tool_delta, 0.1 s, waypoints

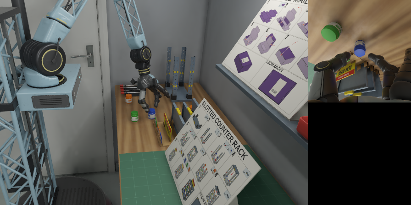R 5 636 1208, 22 96 -17, 59 0 81, 51, tips 0 -39 176, 30 124 157, 0 36 178, -30 124 157. Base. Camera 1509, 1 45 89, 100 -3 0

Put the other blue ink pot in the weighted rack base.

R503500512500500500494t500502500i500500501m500497499r500499501 B501500500
